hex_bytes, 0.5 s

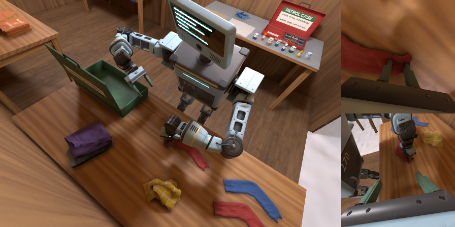R -66 692 657, 63 64 -44, -59 3 -81, 90. L 93 924 450, 1 100 0, -98 1 19, 32. Base. Camera 941, 9 81 58, 99 -11 0

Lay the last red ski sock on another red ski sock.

8008008008008008002E580484878C8008008009E4800800800
